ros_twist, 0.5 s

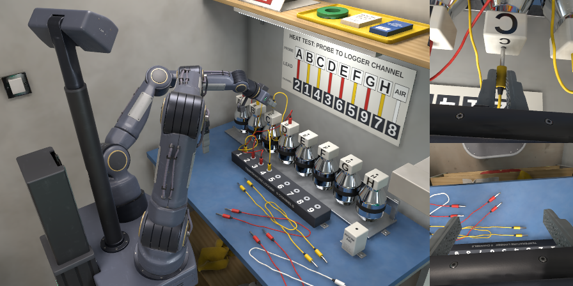R 307 33 346, 0 0 -100, 0 100 0, 110. L 786 216 257, 75 -2 -66, 2 100 0, 13. Base. Camera -215 -931 1030, 44 72 -54, 83 -55 -5

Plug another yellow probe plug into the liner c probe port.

right_twist: {linear: {x: 0.000, y: 0.000, z: 0.000}, angular: {x: 0.00, y: 0.00, z: 0.00}}
right_gripper: {position: 0.110}
left_twist: {linear: {x: -0.002, y: 0.000, z: -0.010}, angular: {x: 0.00, y: 0.00, z: 0.00}}
left_gripper: {position: 0.000}
cmd_vel: {linear: {x: 0.000, y: 0.000}, angular: {z: 0.000}}
